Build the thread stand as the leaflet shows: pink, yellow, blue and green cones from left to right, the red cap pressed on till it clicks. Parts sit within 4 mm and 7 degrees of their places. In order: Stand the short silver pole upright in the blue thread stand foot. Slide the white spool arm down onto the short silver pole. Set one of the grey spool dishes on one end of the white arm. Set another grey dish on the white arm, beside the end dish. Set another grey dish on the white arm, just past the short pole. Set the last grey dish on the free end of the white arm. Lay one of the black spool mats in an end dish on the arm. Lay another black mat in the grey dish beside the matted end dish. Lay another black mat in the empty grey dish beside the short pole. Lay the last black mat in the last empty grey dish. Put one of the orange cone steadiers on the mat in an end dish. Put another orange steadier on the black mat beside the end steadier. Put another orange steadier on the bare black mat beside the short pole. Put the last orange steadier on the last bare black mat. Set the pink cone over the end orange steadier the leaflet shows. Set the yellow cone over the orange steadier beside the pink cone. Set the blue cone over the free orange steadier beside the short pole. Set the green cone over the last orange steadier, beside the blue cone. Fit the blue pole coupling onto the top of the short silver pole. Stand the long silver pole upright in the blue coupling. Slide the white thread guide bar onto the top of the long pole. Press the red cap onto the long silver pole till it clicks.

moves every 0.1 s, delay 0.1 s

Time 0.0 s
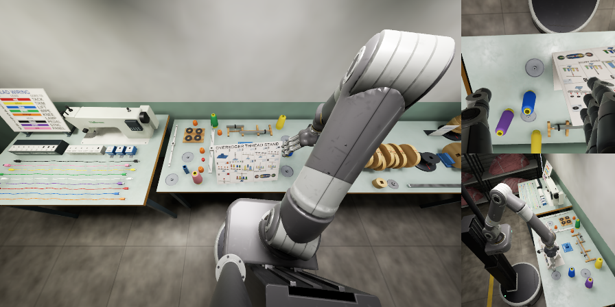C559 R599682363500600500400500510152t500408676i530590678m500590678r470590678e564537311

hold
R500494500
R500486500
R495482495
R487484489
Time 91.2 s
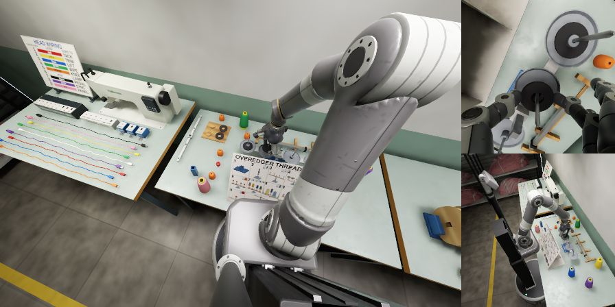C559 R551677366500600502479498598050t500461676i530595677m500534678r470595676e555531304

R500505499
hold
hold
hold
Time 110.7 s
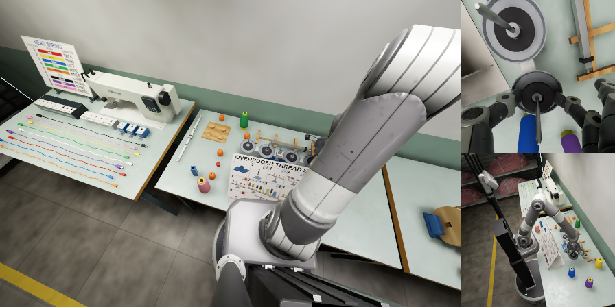C559 R611680347503600501562497579049t500462676i530601674m500535678r470600674e565533303

Ri500505497m500495499r500506497
Ri500505497r500506497
Ri500505497r500505497
Rt500502499i500505497m500496499r500504497
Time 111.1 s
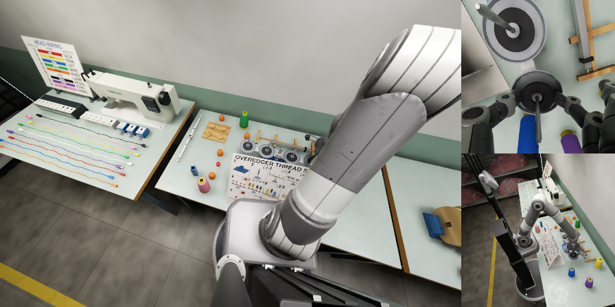C559 R611680347503600501562497579049t500462676i530606670m500535678r470607670e565533303

Rt500501500i500502499m500498500r500501499
Rt500501500i500498501m500499500r500498501
R500499500t500499500i500496502m500501500
R500498500t500497500m500503500
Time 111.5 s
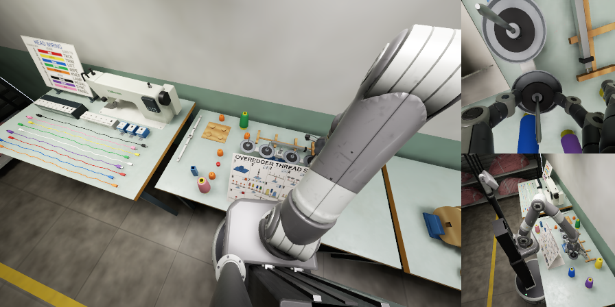C559 R611679347503600501562497579050t500462676i530607670m500535678r470608669e565533303

R499494500t500495500m500504500
R499485500t500492500i500505497m500508500r500504498
R493478501t500491500i500511493m500509500r500510493
R481475504t500494500i500513491r500513491
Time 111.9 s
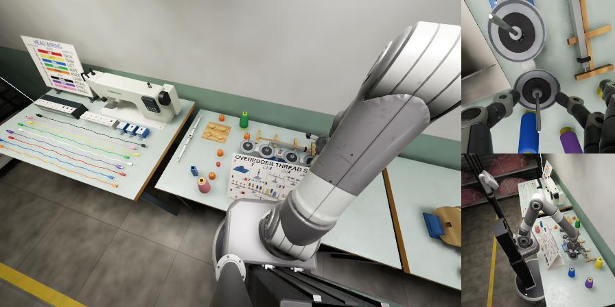C559 R610675347504600501562497579062t500456676i530608669m500541678r470609669e564531300

R467477508i500512491r500512491
R454481512i500509493r500508493
R446487515500501500500i500506495r500505496
R443492517i500504497
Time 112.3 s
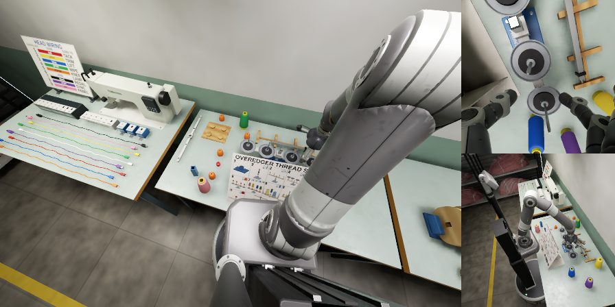C559 R591665352504600502562496578071t500452676i530622659m500546678r470623658e552526292

R443495518500501501500
R443497519500501501500
R443500519500501501500
R443502519500501501500
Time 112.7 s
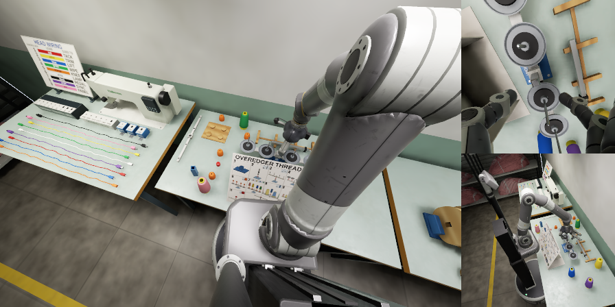C559 R569664360504600502563496577071t500452676i530625657m500546678r470624657e546525291

R444503518500502501500
R443504517
R443506516501501501500
R443508516
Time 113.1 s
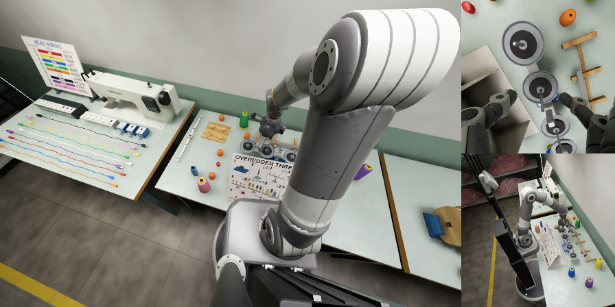C559 R541666369503600502565496576071t500452676i530625657m500546678r470624657e538527297

R443510515501501501500
R443511514
R443513512501501501500
R443516510501502501500
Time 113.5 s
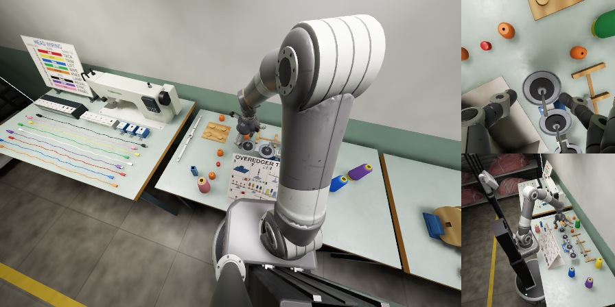C559 R515671375503600502567496574071t500452676i530625657m500546678r470624657e528532305

R444519507
R446523505
R452528502501501500500
R461533500
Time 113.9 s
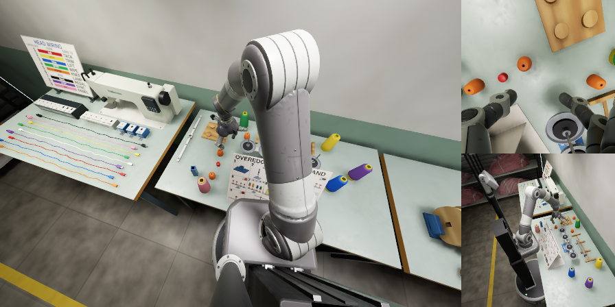C559 R492681378504600502568496573071t500452676i530625657m500546678r470624657e515540314

R473533499
R487527499
R497517499
R501507499
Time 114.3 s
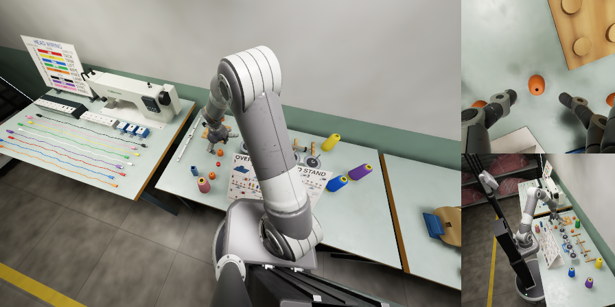C559 R484693377504600503568496573071t500452676i530625657m500546678r470624657e508547319

hold
R500500500
hold
R500506500t500508500m500492500
R501518500t500512500m500488500
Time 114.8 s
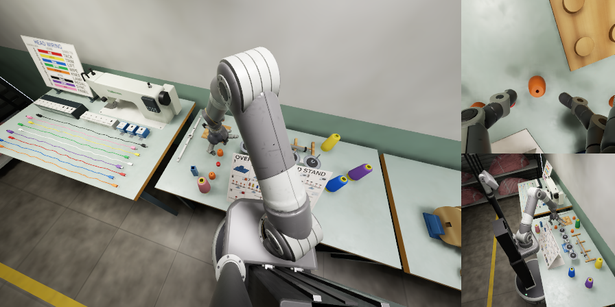C559 R484693377503600503568496573071t500452676i530625657m500546678r470624657e508547320

R501526500t500512500m500488500
R500522500500500501500t500512500m500487500
R500513500t500512500m500489500
R501505500t500504499i500499501m500493498
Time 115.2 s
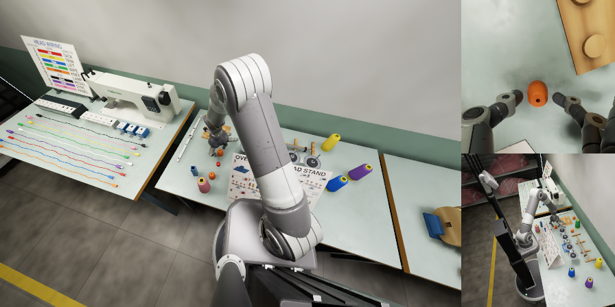C559 R484703377503600503568496573042t500466676i530625657m500531679r470624657e506553324

Rt500502500i500500499m500497500
Rt500503499i500499500m500494498
Rt500510498i500497502m500486496r500497503
Rt500515495i500496504m500478492r500493506
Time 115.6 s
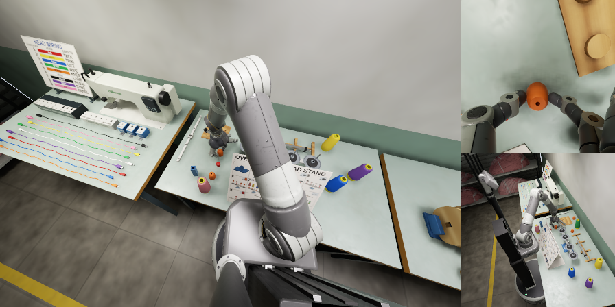C559 R484703377502600503568496573034t500469676i530620661m500526678r470624657e506553325

R500495500t500516495i500495504m500477492r500491507
R500485500i500494504r500492506
R502473500i500494505r500492506
R506462499500499500500i500493505r500492505
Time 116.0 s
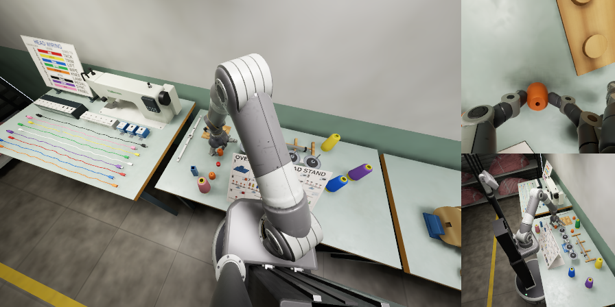C559 R484701377502600503568496573031t500471675i530614666m500525677r470615665e507551323

R512453498500498500500i500492505r500492505
R517447497499497499500i500495503r500492505
R521445496499497499500r500492505
R524447495499497500500i500497502r500492504
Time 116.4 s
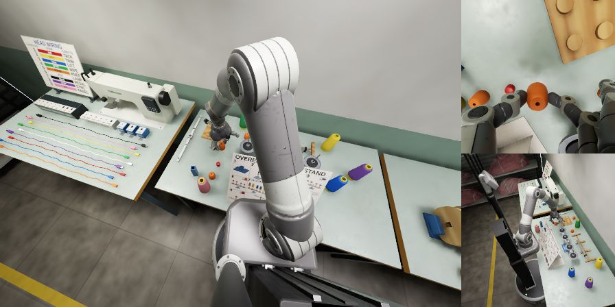C559 R490678376502600503566496575031t500471675i530605672m500525677r470605672e517536309

R527448494499497500500
R531450493
R534455490499498499500i500499500r500496501
R537462489
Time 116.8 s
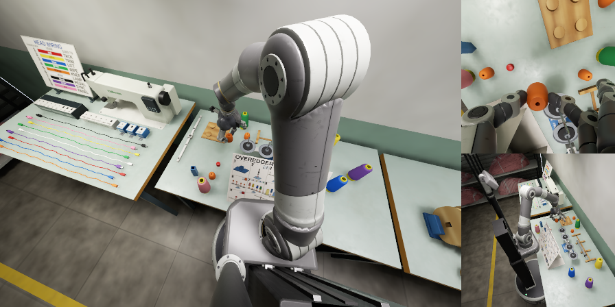C559 R501658374502600504563496577031t500471675i530602674m500525677r470598675e526528298

R537474489499499500500
R533491490i500497501
R526506492
R515514496500500499500i500496502
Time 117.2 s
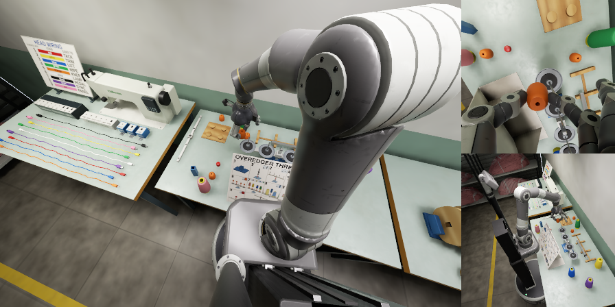C559 R516647369501600503562496578031t500471675i530601674m500525677r470594676e533523286

R507514498i500496502
R502508499
hold
R500499500
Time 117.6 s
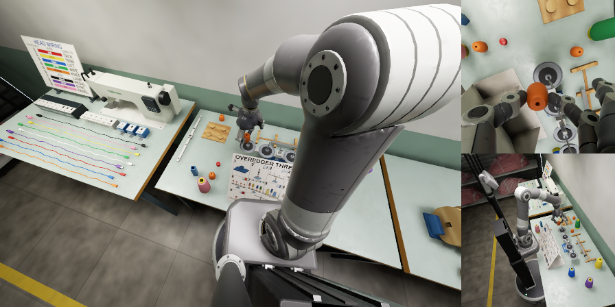C559 R520652367502600503562496578031t500471675i530596676m500525677r470594676e534524287

hold
hold
R505502508
R511503515
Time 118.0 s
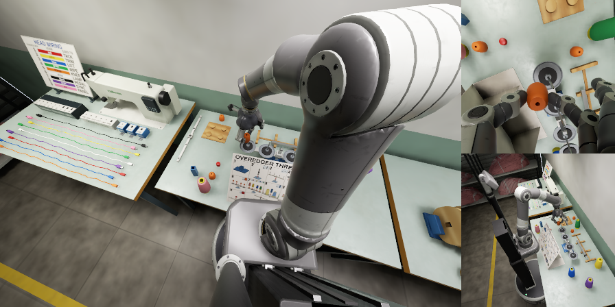C559 R521652369502600503562496578031t500471675i530596676m500525677r470594676e534524288

R513504517499500500500
R511504515
R506507508
R502510503
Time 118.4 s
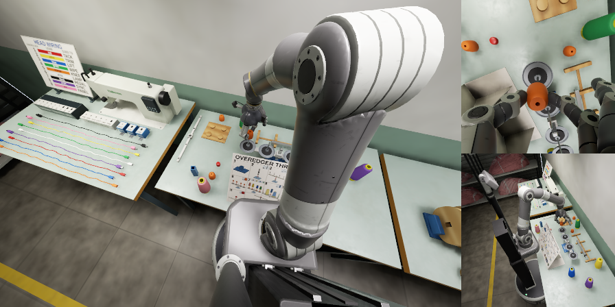C559 R526654374502600502562497579031t500471675i530596676m500525677r470594676e534526294

R500514500
R500518499
R500524500
R500528500
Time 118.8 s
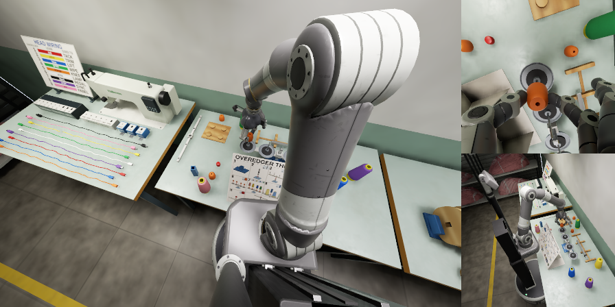C559 R526662375502600502562497579031t500471675i530596676m500525677r470594676e532528299

R500529500
R500526500
R500518500
R501511500
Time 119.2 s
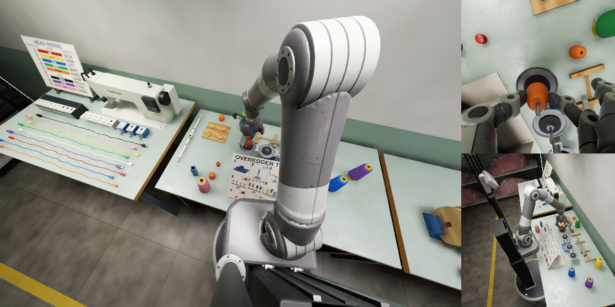C559 R526673375502600502562497579031t500471675i530596676m500525677r470594676e531532306

R501505500
hold
R500500500
hold
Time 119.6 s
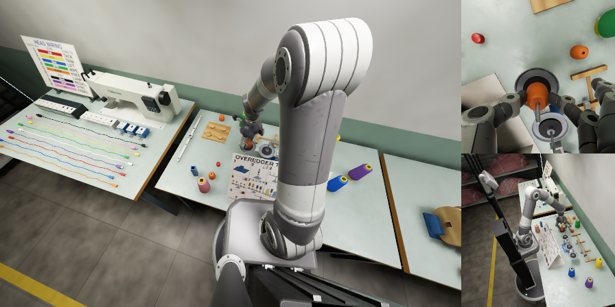C559 R526675375502600503562497579031t500471675i530596676m500525677r470594676e531532307

Rt500512497i500499500m500483495
Rt500504499m500494499
R500499500t500499500i500501500m500501500
R500498500t500498500i500501500m500502500
R500496500t500497500m500503500
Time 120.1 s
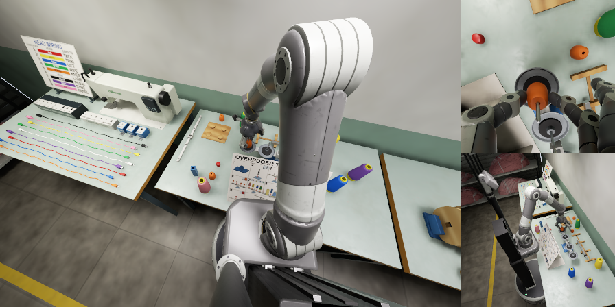C559 R526674375502600503562496579035t500469676i530596676m500528678r470594676e531532307

R500489500t500496500m500503500
R496481500t500488500i500514492m500513500r500513493
R484479500t500484500i500517490m500517500r500517491
R469482499i500516490r500521488
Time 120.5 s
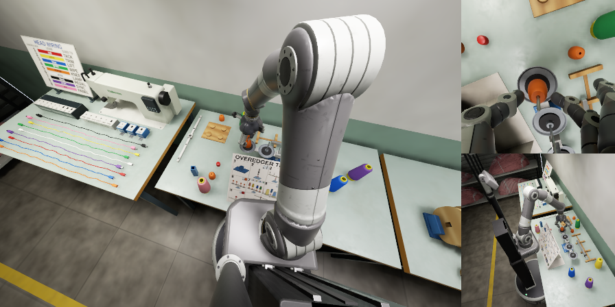C559 R522667375502600503562496579056t500460676i530606671m500539678r470605671e531530302

R454489494499503499500i500516489r500514491
R445497487498506498500i500513490r500511492
R442505479497509498500r500508493
R445511473497511497500i500503497r500506495
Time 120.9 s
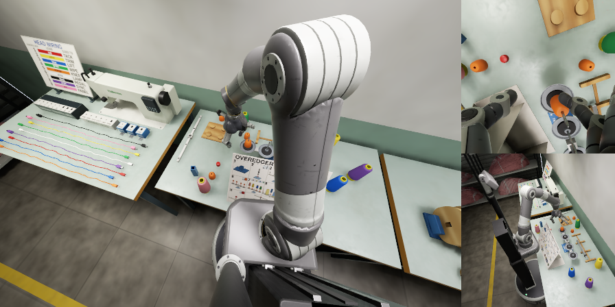C559 R500665369505600500568497573070t500452676i530621660m500546678r470621660e522530300

R450516468497513496500i500504496
R454521464496513497500
R460527461496513497500
R467531460496512497500i500503497
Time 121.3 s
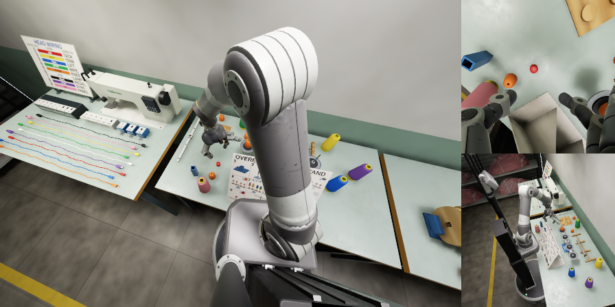C559 R482673356509599494580496560070t500452676i530621660m500546678r470624657e513533301

R477536463496511498500
R486538471496510499500
R494533482498506500500i500503497
R499523491499502500500
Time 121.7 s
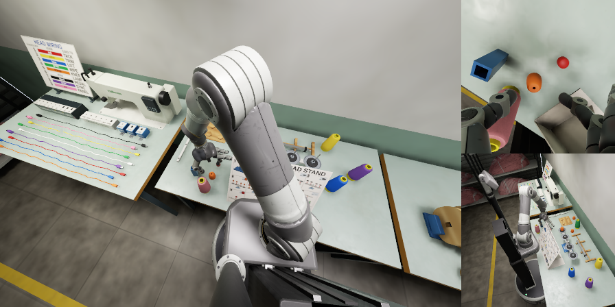C559 R472690341512598487588496547071t500452676i530620661m500546678r470624657e499541305

R500511496
R500503500500500501500i500503497
hold
R501500500i500503497
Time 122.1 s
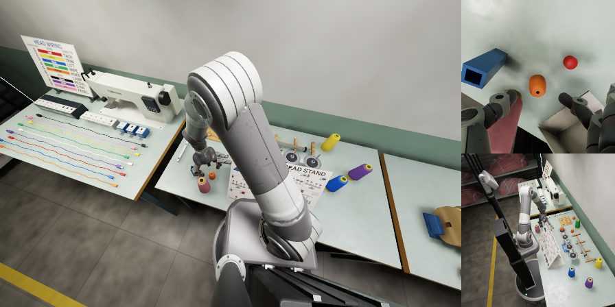C559 R472693340511598486589496546071t500452676i530618663m500546678r470624657e498543306

R501502500t500504500i500507494m500496500
R502513498t500512500i500507494m500488500
R503524496m500488500
R502524496t500512500m500488500
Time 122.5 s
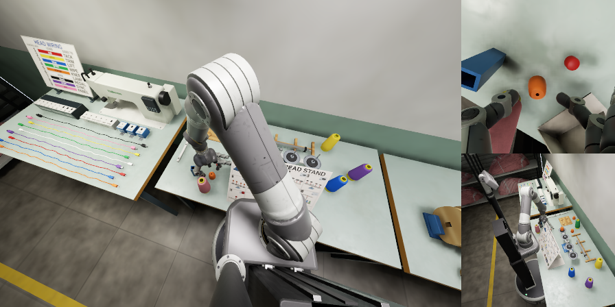C559 R473699339511598486589496546054t500460676i530624658m500537678r470624657e496546309

R502517498t500512500m500488500e496509509
R501508499t500510500m500495500e500505506
Rt500505500m500495500
Rt500499500
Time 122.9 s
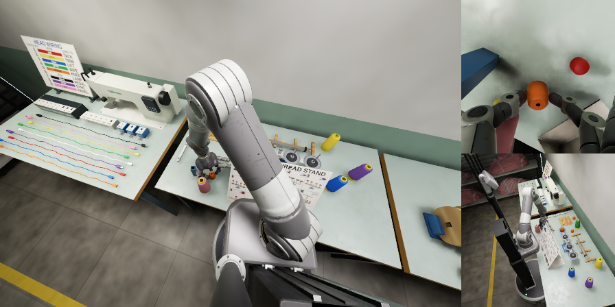C559 R473703339511598486589496546035t500470676i530625657m500528678r470624657e495548311

Rt500504499i500498501m500488497r500497503
Rt500511496i500495505m500480493r500493506
R500498500t500516495i500493506m500477491r500493506
R500489500i500492506m500479492r500492506
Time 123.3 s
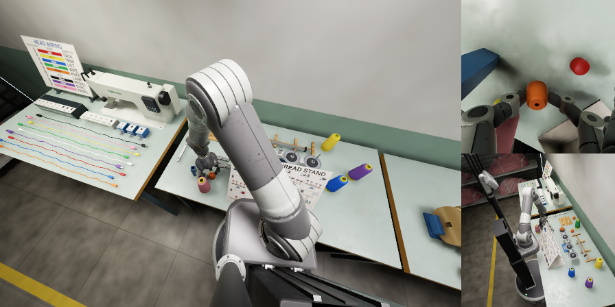C559 R473703339511598486589496546032t500470676i530621660m500525678r470620661e495548311

R502477502t500516495i500492506m500478492r500492506
R506464508i500492506r500492506
R511454514i500492505r500492505
R519450519500499500500i500492505r500492505
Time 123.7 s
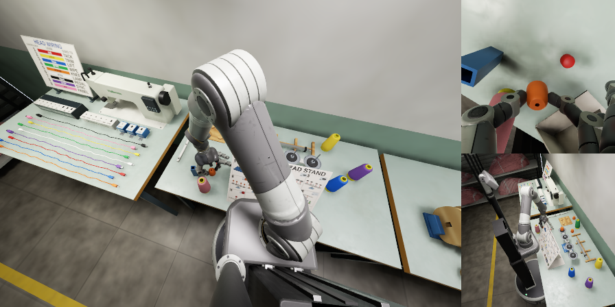C559 R475691341511599487589496546031t500470675i530612667m500525678r470611668e499543307

R526449521500498499500i500492505r500492505
R532450521499498499500i500492505r500492504
R536452520
R541455518499498499500
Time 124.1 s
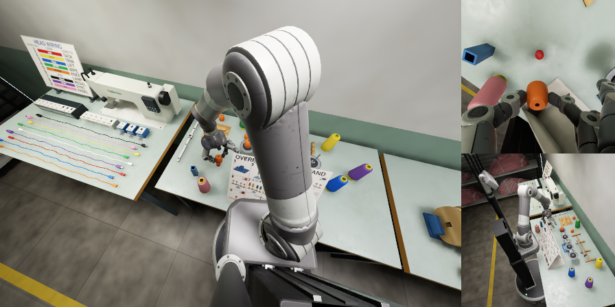C559 R487669350511599487588496548031t500470675i530601674m500525678r470601674e512532299

R545457515i500499500r500495502
R548461511499498499500
R552465509
R555471508500498499500t500516495i500497501
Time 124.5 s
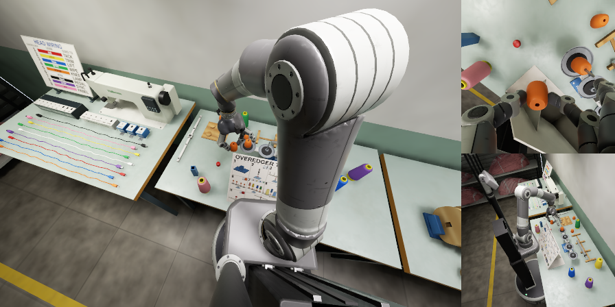C559 R510649356512598487586496551031t500470675i530599675m500525678r470595676e528525288

R558476507
R560485506499499499500
R560494506499499499500i500497501
R553508507
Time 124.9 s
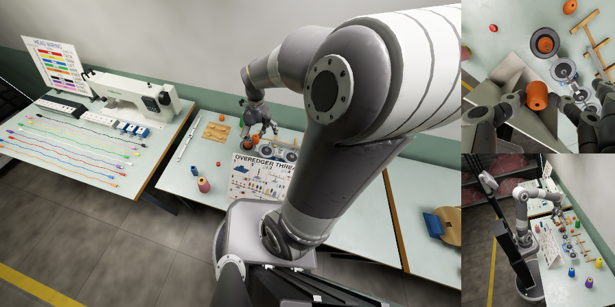C559 R533642358512598487585496552031t500470675i530596676m500525678r470595676e534523283

R543519507500499499500
R526523506
R512521504
R503512502
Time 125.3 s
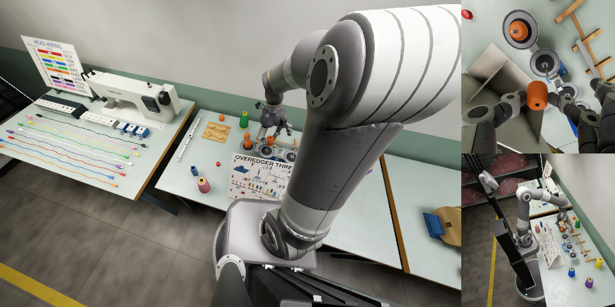C559 R548649361512598487585496553031t500470675i530594676m500525678r470595676e536524288

hold
hold
hold
R505503510
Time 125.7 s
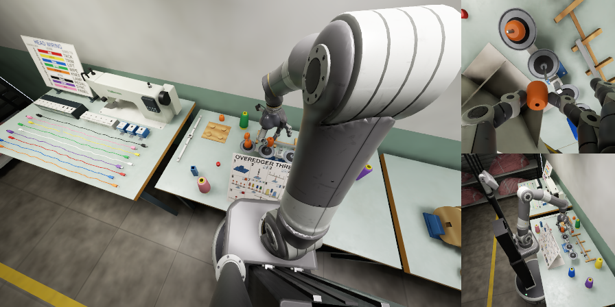C559 R549651361513598487584496553031t500470675i530594676m500525678r470595676e535525291

R509507519
R507509514499500501500
R502510504
R500513499
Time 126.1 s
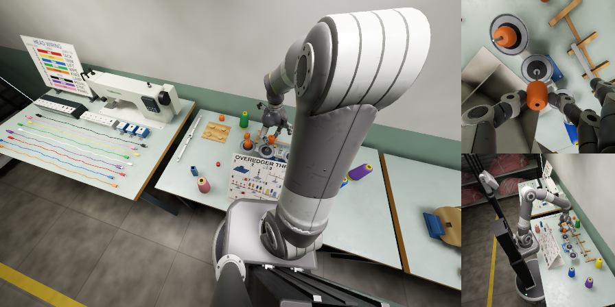C559 R552655366512598486585497553031t500470675i530594676m500525678r470595676e535527297

R500518500
R500524501
R500528500
R500529499
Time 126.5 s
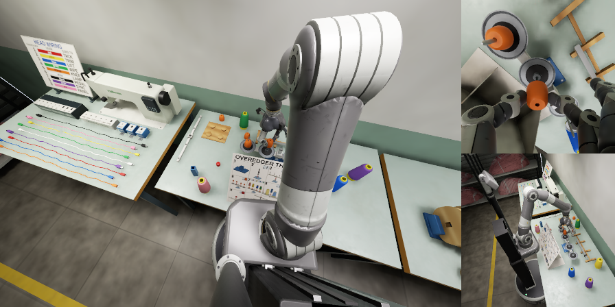C559 R551664366512598486584497553031t500470675i530594676m500525678r470595676e534529302

R501526499
R501518500
R500511500
R500505499
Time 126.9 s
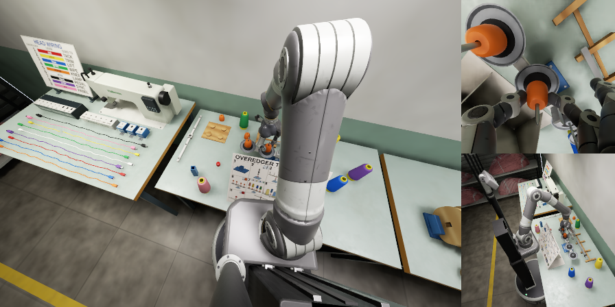C559 R552674366512598486584497553031t500470675i530594676m500525678r470595676e533533310

hold
R500500500
hold
hold
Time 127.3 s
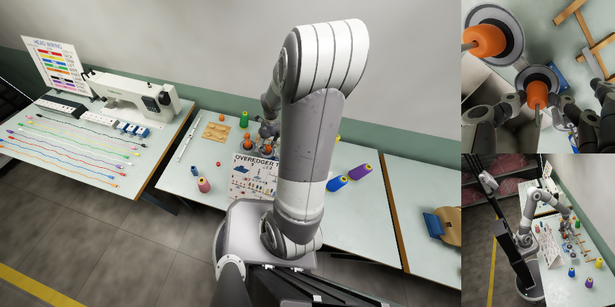C559 R552674366512598487585497553031t500470675i530594676m500525678r470595676e533533310

Rm500479493
Rt500507498m500490497
R500499500t500499500m500500501
Rt500498500m500501500
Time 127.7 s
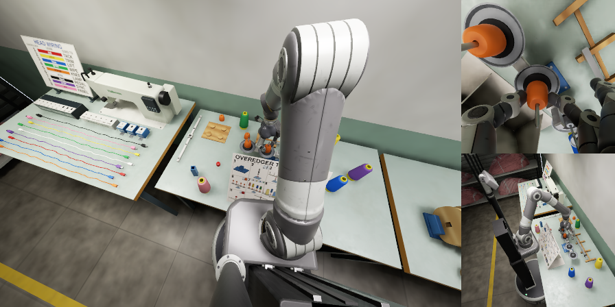C559 R552674366512598487585497553033t500470676i530594676m500526678r470595676e533533309

R500497501t500497500m500502500
R499489502t500497500m500503499
R497480505500502500500t500491500i500510495m500510499r500510495
R494475515501508500500t500484500i500517491m500518500r500519489
